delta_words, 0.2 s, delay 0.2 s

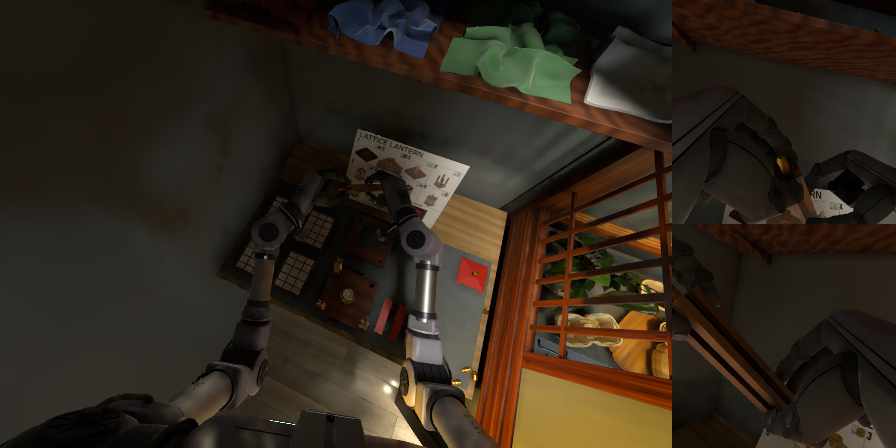R 97 590 345, -50 68 54, 7 -59 80, 20, tips 14 27 124, 22 62 126, 5 62 126, -12 43 55, -28 40 51. L 24 526 305, 87 43 25, -2 54 -84, 15, tips 15 -30 124, 22 -60 125, 5 -60 125, -12 -41 57, -27 -39 52. Base. Camera 949, 0 93 36, 100 0 0

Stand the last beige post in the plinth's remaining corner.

R right 5 up 6 near 6 open 23t501488500i501514500m500513500r500499505l500499504 L right 0 close 15t504471488i499517494m500516493r500500500l500500500 B500500500
